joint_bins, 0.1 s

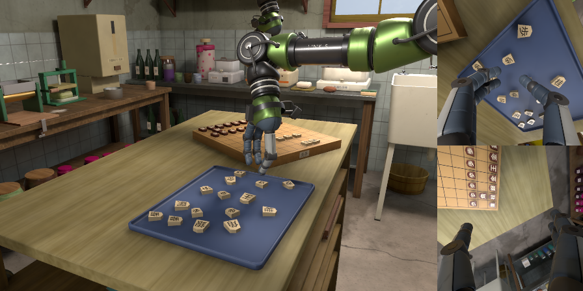R joints -1 56 31 5 -110 7, 745 -199 250, 26 0 -96, 96 -11 26, 126, tips 0 -75 146, 12 74 147, -12 74 147. L joints 3 4 82 -24 -111 -40, 459 277 67, 13 -1 -99, -81 58 -11, 30, tips 0 24 145, 12 -23 147, -12 -23 147. Torso joints 805. Base. Camera 81 911 349, 58 -75 -31, -79 -61 -1

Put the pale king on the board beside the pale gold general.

128 128 128 128 128 128 255 128 128 128 128 128 128 128 128 128 134 133 118 132 126 133 62 128 128 128 128 128 128 128 128 128 128 128 128 128
